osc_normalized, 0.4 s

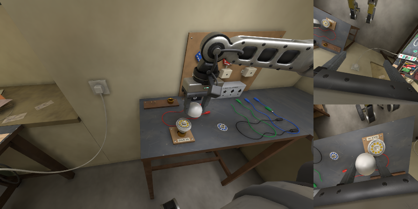R 346 -263 975, 1 0 -100, 19 98 0, 56. L 382 131 1285, 0 0 -100, 0 100 0, 110. Base. Head -20 40. Camera 120 -29 1242, 72 -26 -64, -34 -94 0

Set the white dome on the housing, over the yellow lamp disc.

[-0.090, 0.253, -0.063, 0.000, 0.000, 0.000, 0.06, 0.000, 0.000, 0.000, 0.000, 0.000, 0.000, -1.00, 0.000, 0.000, 0.000, 0.000, 0.000]
